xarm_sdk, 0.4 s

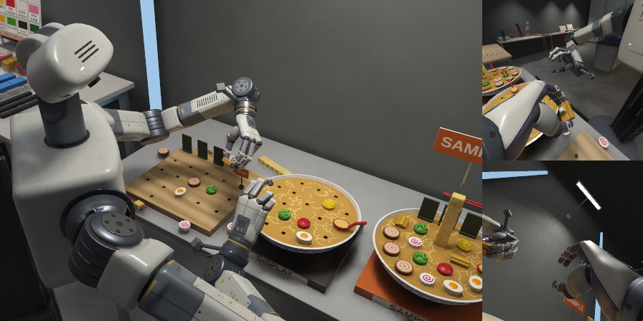R 465 -41 236, 87 49 -1, -3 8 100, 38, tips 15 21 124, 23 73 125, 6 74 125, -10 40 66, -21 39 60. L 458 152 209, -56 -20 -80, -13 98 -15, 36, tips 15 -21 124, 24 -72 125, 6 -72 125, -10 -42 56, -22 -42 51. Base. Camera 44 -757 888, 36 74 -56, 91 -42 3
right.set_servo_cartesian([465.4, -41.4, 235.6, 90.7, 4.7, 119.6])
right.set_gripper_position(334)
right.move_thumb(14.5, 20.5, 123.9)
right.move_index(23.3, 73.1, 125.1)
right.move_middle(5.9, 73.5, 125.0)
right.move_ring(-9.9, 40.0, 66.3)
right.move_little(-21.4, 39.5, 59.5)
left.set_servo_cartesian([458.0, 151.6, 209.3, -169.3, -35.1, -178.4])
left.set_gripper_position(323)
left.move_thumb(14.8, -21.0, 124.2)
left.move_index(24.0, -72.4, 125.2)
left.move_middle(6.1, -72.5, 125.1)
left.move_ring(-10.2, -41.9, 56.2)
left.move_little(-21.8, -41.5, 50.6)
base.move(0.0, 0.0, 0.0)

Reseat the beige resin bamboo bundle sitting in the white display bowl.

right.set_servo_cartesian([477.0, -32.5, 236.0, 90.4, 4.9, 120.0])
right.move_thumb(14.6, 20.3, 124.0)
right.move_index(23.3, 73.2, 125.1)
right.move_ring(-9.9, 40.0, 66.6)
right.move_little(-21.1, 39.5, 59.6)
left.set_servo_cartesian([475.1, 117.4, 244.8, -164.2, -51.6, -177.4])
left.set_gripper_position(195)
left.move_thumb(16.5, -43.6, 118.1)
left.move_index(22.5, -59.8, 122.4)
left.move_middle(6.3, -60.5, 121.2)
left.move_ring(-10.1, -43.5, 55.4)
left.move_little(-21.1, -40.8, 51.0)
